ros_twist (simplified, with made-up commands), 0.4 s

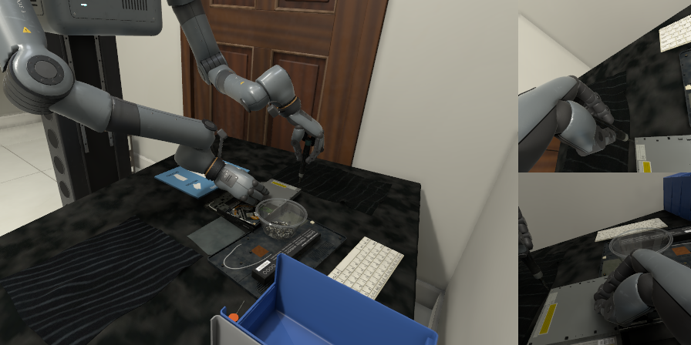R 473 162 533, 25 74 -63, 95 -32 1, 0, tips 17 38 122, 24 50 125, 6 44 71, -13 40 63. L 530 275 625, -6 9 -99, -86 -51 1, 7, tips 16 -34 123, 24 -57 124, 6 -59 124, -14 -43 56. Base. Camera 882 -468 960, -50 74 -44, 81 59 7

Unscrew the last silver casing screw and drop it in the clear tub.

right_twist: {linear: {x: -0.001, y: -0.002, z: -0.002}, angular: {x: 0.00, y: 0.00, z: 0.00}}
right_gripper: {position: 0.000}
right_thumb: {thumb_x: 0.000, thumb_y: 0.000, thumb_z: 0.000}
right_index: {index_x: 0.000, index_y: 0.000, index_z: 0.000}
right_middle: {middle_x: 0.000, middle_y: 0.000, middle_z: 0.000}
right_ring: {ring_x: 0.000, ring_y: 0.000, ring_z: 0.000}
left_twist: {linear: {x: -0.002, y: 0.007, z: 0.000}, angular: {x: -0.12, y: 0.01, z: -2.04}}
left_gripper: {position: 0.000}
left_thumb: {thumb_x: 0.000, thumb_y: 0.000, thumb_z: 0.000}
left_index: {index_x: 0.000, index_y: 0.000, index_z: 0.000}
left_middle: {middle_x: 0.000, middle_y: 0.000, middle_z: 0.000}
left_ring: {ring_x: 0.000, ring_y: 0.000, ring_z: 0.000}
cmd_vel: {linear: {x: 0.000, y: 0.000}, angular: {z: 0.000}}
